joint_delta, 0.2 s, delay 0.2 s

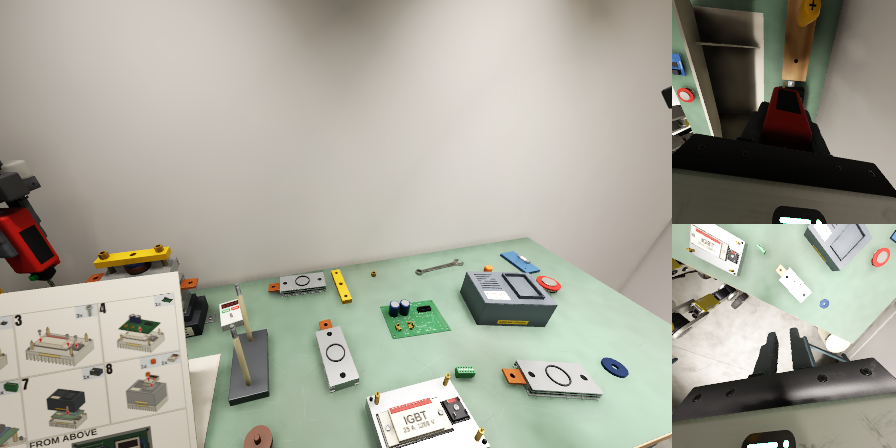R joints 127 57 -103 86 -71 109 -34, 440 -340 376, 0 1 -100, 90 -44 0, 18. L joints 118 79 -102 65 -91 107 -90, 382 599 284, 0 -1 -100, 97 26 0, 42. Torso joints 425. Base. Camera 129 18 523, 85 17 -50, 19 -98 0

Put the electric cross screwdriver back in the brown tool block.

R501500501498501502499500 L469440459308513439443490 T499 B500500500
